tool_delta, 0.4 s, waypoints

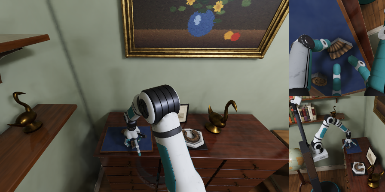R -81 764 529, 0 100 0, -99 0 -13, 52, tips 0 -34 146, 113 -37 129, 20 27 147, -20 27 146, -113 -37 129. Base. Camera 813, 0 56 83, 100 0 0

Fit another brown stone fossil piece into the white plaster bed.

R499499500500500500501t500499500i500500500m500500500r500501500l500500500 B500500500
